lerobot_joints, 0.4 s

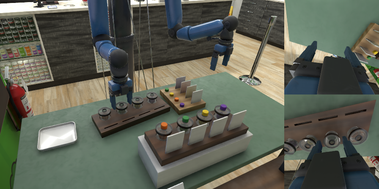R joints 12 -9 111 0 -102 -8, 372 -276 936, 0 0 -100, -6 -100 0, 70. L joints 12 7 108 0 -114 -12, 455 296 1012, 0 0 -100, 0 -100 0, 94. Torso joints 829. Base. Camera 1001 -597 1466, -68 47 -56, 56 83 1
{"right_j1.pos": 11.7, "right_j2.pos": -9.2, "right_j3.pos": 111.1, "right_j4.pos": 0.0, "right_j5.pos": -101.9, "right_j6.pos": -8.0, "right_grip.pos": 75, "left_j1.pos": 12.1, "left_j2.pos": 6.7, "left_j3.pos": 107.7, "left_j4.pos": 0.0, "left_j5.pos": -114.4, "left_j6.pos": -12.1, "left_grip.pos": 100, "t1.pos": 829.5, "forward.pos": 0.0, "left.pos": 0.0, "turn_left.pos": 0.0}

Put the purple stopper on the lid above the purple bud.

{"right_j1.pos": 3.8, "right_j2.pos": -5.8, "right_j3.pos": 113.4, "right_j4.pos": 0.0, "right_j5.pos": -107.6, "right_j6.pos": -0.1, "right_grip.pos": 75, "left_j1.pos": 12.1, "left_j2.pos": 6.8, "left_j3.pos": 107.6, "left_j4.pos": 0.0, "left_j5.pos": -114.4, "left_j6.pos": -12.2, "left_grip.pos": 100, "t1.pos": 829.5, "forward.pos": 0.0, "left.pos": -0.1, "turn_left.pos": 0.0}
